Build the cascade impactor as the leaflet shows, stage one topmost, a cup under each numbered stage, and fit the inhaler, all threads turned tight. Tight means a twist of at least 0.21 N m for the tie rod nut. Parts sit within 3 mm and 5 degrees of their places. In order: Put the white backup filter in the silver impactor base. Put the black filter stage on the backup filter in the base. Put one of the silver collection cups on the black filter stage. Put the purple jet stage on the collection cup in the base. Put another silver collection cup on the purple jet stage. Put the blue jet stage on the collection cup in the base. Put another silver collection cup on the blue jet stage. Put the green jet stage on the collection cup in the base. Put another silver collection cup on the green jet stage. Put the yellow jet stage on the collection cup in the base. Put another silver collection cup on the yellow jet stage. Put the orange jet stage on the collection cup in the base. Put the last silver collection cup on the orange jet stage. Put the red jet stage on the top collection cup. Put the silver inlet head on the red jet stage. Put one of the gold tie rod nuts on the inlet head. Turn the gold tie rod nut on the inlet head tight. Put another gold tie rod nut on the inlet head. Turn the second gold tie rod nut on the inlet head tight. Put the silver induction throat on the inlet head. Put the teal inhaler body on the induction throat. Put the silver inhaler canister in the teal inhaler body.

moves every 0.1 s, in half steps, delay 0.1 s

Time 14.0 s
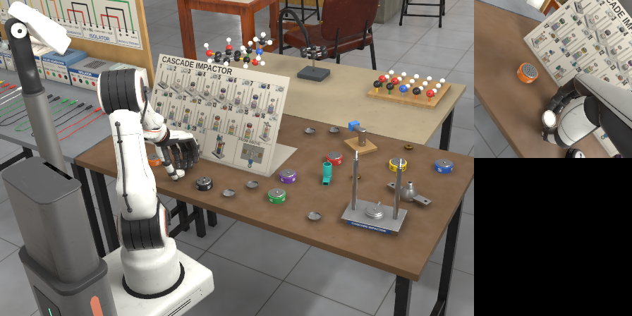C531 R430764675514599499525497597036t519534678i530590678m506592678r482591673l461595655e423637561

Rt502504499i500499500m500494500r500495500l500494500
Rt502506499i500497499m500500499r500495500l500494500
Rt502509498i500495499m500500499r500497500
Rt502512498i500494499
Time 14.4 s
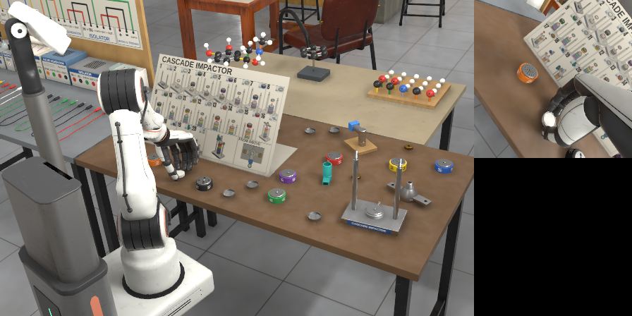C531 R430764675514599499525497597033t519534677i530589679m506589678r482584673l460586655e423637561

Rm500498500
Rr500499500l500499500
Rm500498499
hold
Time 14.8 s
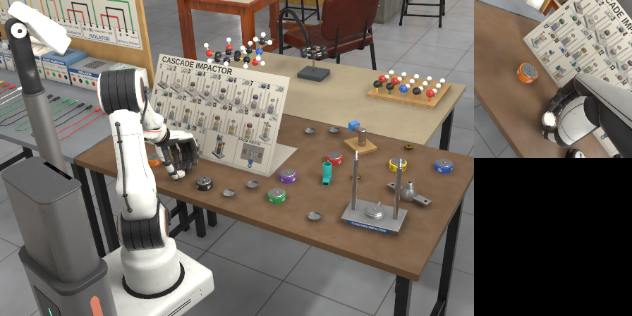C531 R431764675514599500525497597032t519535677i530588679m506588678r482582673l460585655e423637561

R504504498
R506490496
R512472495
R529460488502498500500t502509499
R550460479500496500500t502507499
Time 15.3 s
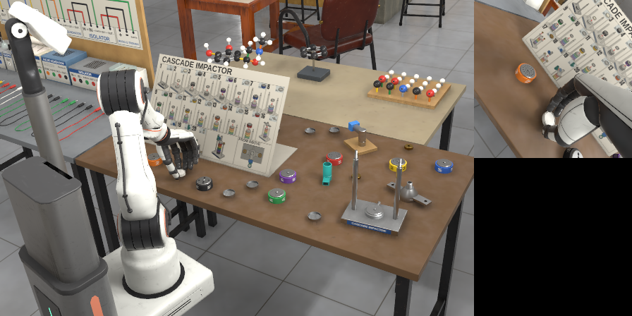C531 R432761675515599500524496597030t520537677i530590679m506588677r482582673l460584655e424636556

R570466471500496500500
R582468469500496500500t502508498i499493498
R584472468498496498500
R580476467t501509498
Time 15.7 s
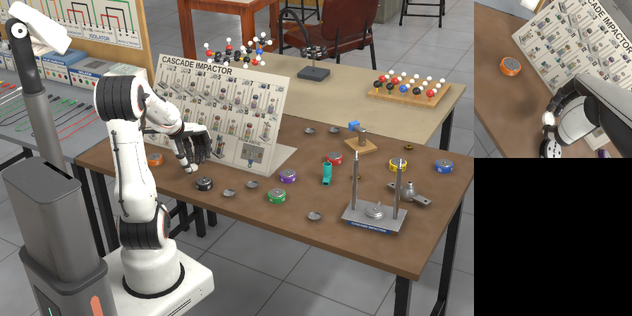C531 R448753669514599501521496598030t520537677i530590679m506587677r482582673l460584655e424636547

R578478467498498498500
R578478469498496498500i500492498
R582476467
R584476466498496498500
